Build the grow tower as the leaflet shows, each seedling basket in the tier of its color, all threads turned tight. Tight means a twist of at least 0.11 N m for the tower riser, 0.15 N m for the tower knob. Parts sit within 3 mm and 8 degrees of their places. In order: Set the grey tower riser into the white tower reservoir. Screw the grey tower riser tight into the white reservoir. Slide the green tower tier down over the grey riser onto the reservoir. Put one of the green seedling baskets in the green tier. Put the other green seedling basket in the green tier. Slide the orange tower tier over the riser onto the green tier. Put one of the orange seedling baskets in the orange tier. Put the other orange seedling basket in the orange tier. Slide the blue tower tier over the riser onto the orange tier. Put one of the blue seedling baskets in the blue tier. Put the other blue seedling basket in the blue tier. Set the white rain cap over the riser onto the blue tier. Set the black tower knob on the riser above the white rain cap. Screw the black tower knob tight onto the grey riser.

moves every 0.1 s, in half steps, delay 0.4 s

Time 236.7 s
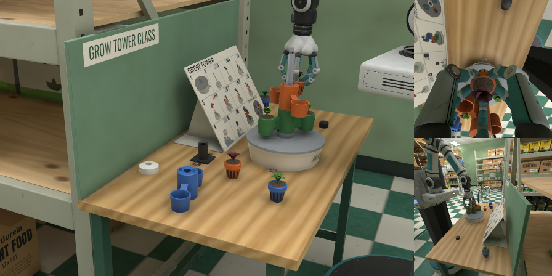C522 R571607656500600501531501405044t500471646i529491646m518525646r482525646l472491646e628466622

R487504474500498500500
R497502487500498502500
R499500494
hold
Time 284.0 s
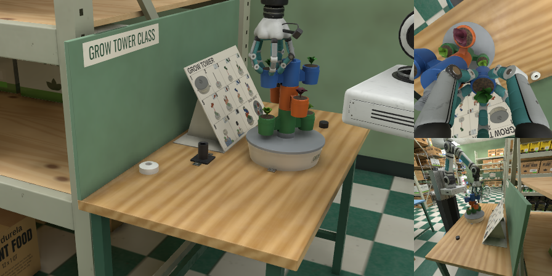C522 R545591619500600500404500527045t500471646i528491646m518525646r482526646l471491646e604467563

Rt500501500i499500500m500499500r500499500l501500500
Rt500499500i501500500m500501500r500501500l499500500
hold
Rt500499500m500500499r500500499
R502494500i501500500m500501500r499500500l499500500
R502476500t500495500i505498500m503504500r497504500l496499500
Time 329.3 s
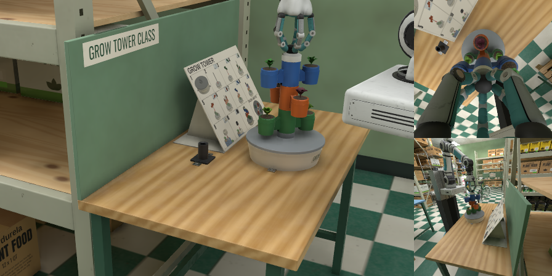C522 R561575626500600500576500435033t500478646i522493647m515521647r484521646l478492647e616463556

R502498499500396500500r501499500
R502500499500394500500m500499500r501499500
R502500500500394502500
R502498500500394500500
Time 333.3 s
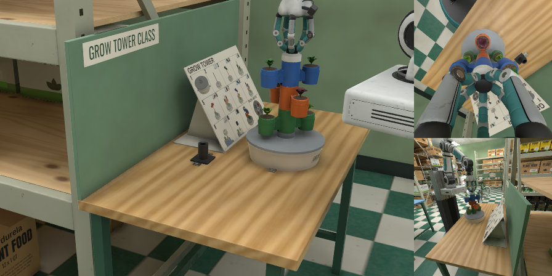C522 R562576626500600500418500557026t500480645i520492646m513518646r488517646l480494646e616463555

R500496500500604500500
R500496500500604500500
R500496500500604502500i469514476m480472477l533508476
R500496502500606502500
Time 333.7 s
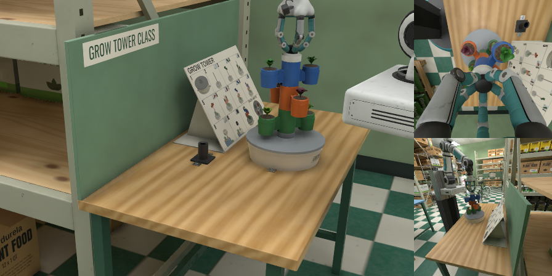C522 R562576625500600500481500598026t500479645i520492646m513518646r488517646l480494646e616463555

R500496502500608500500
R500496502500602500500i469516476m478473477r516472478l533506476
R501496504500586500500
R501496504500566502500i470519476m475475477r513470478l533504477
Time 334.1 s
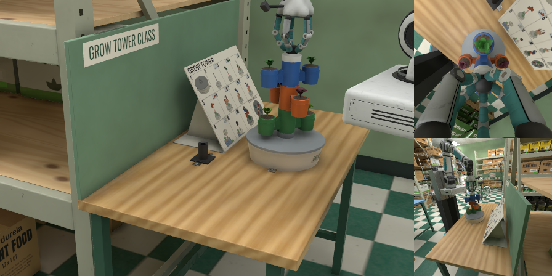C522 R561576625500600500563500578026t500480645i520491646m514517646r489518646l480495646e616463556

R501496504500546502500
R501496504500530500500
R501496504500516500500i471521476m474476477r512469478l533502477
R501496504500508500500
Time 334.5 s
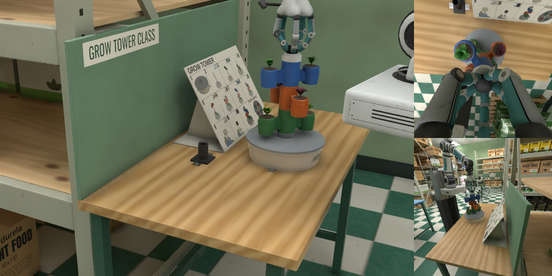C522 R561576625501600500598500521026t500480645i519489646m516516646r491519646l481496646e616463556

Ri471522476m473476477r511469478l533501477
hold
Ri471523475r511468477l534501477
hold
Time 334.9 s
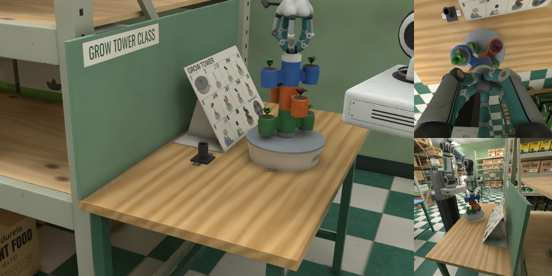C522 R561576625500600500600500504026t500480645i519490646m516516646r491519646l481496646e616463556

Rt500513493i482514488m485485489r508482489l520502489
R501494502t500501499i498501499m498498499r501498499l502500499
Rt500499500i500499500m501500500r500501500l499500500
R503494505i501500500
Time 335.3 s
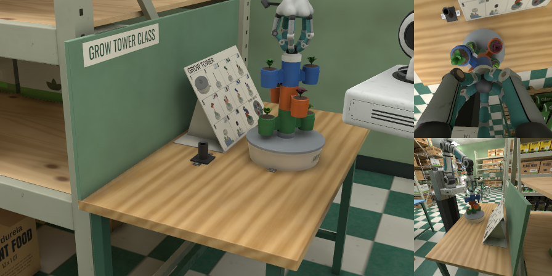C522 R561576625501600500600499503026t500480645i520490646m516516646r490519646l481495646e616463556

Rt500500499m500500499r500499499l501499499
Rt500500499m500501499r500499499l501499499
Rt500496500i504499500m502504500r498502499l498498499
Rt500491500i508499500m503507500r494505499l492495499
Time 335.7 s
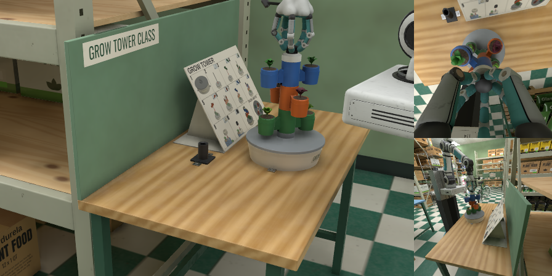C522 R561575625501600500600499503030t500478646i521489647m517518647r489521646l478496647e616463556

R502492499t500487500i512499500m504510500r490509499l488494499
R502478499t500487501i513498500m505510500r490509501l487494500
R505464495t500488501i513498500m506510500r492509501l489496501
R513458487t500490501i511497500m506510500r494508501l490497501
R522456474
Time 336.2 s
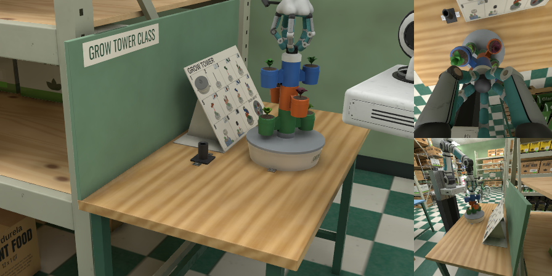C522 R561575626500600500600500502036t500475646i523489646m518520646r487523646l475494646e616463556

R534452461t500497500i504499500
R537454457
R531462462
R523472472
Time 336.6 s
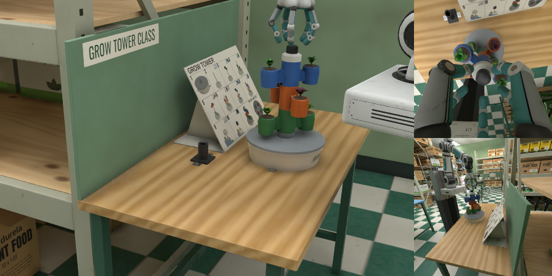C522 R562569625500600500600500502067t500457647i539487646m525533646r476534646l460487646e619462552

R516482483
R510490492
R505494497
hold
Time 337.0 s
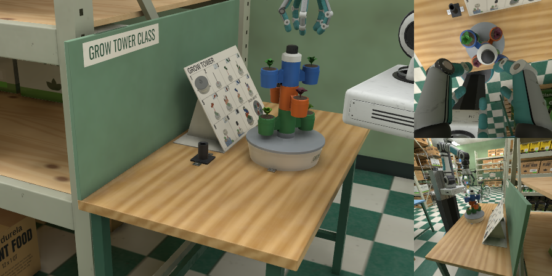C522 R569559616500600500600500502075t500454647i543486646m527537646r474537647l457486647e627461541

R502498500
hold
hold
hold
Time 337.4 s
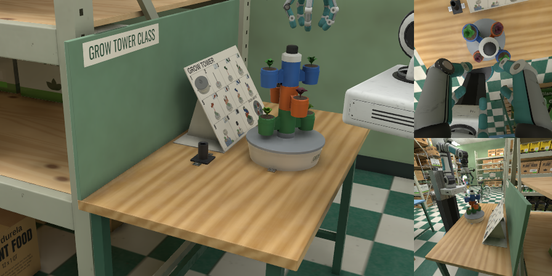C522 R571557614500600500600500502075t500454647i543486646m527537646r474537647l457486647e630461538

hold
hold
hold
hold
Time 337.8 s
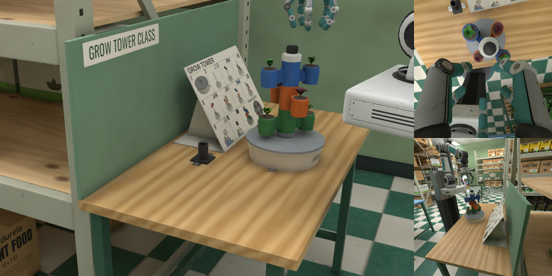C522 R571557614500600500600500502075t500454647i543486646m527537646r474537647l457486647e630461538

hold
hold
hold
hold
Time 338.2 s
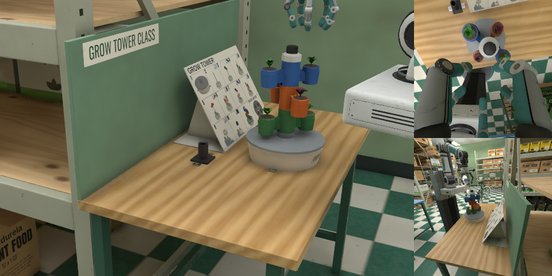C522 R571557614500600500600500502075t500454647i543486646m527537646r474537647l457486647e630461538

done
